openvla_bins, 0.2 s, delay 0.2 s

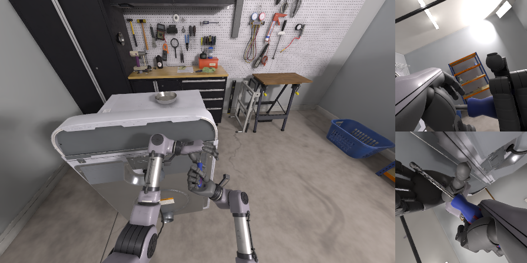R -12 136 477, -21 -67 -71, -91 -12 39, 0, tips 23 62 110, 22 42 65, 5 41 64, -11 36 61, -27 36 54. L 53 131 583, 69 65 31, -72 61 33, 57, tips 15 -10 124, 24 -83 126, 5 -83 125, -14 -83 122, -36 -83 109. Base. Head 0 40. Camera 1385, 0 -77 -64

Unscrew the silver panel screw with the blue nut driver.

138 125 130 116 118 134 0 128 128 128 128 128 128 128 128 128 128 128 128 128 128 128 120 121 125 130 129 125 152 128 128 128 128 128 128 128 128 128 128 128 128 128 128 128 128 128 128 128 128
